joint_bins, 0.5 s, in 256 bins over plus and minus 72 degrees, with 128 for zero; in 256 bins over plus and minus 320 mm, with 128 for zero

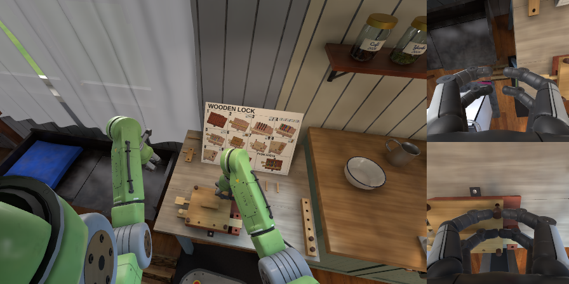R joints -33 0 33 70 133 130 -108, 444 34 890, 0 0 -100, 7 -100 0, 11, tips 18 -14 131, 18 13 131, -18 8 127, -18 -6 128. L joints 26 -26 72 65 44 -126 101, 454 381 981, 16 7 -98, -11 -99 -9, 15, tips 18 15 131, 18 -16 130, -18 -16 131, -18 16 131. Torso joints 810. Base. Camera 107 20 1650, 61 15 -78, 24 -97 0

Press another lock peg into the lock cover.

129 129 126 127 131 125 130 0 128 127 128 128 128 128 128 128 128 128 127 128 128 128 128 128 128 128 128 30 128 128 128 128 128 128 128 128 128 128 128 128 128 128 128 128
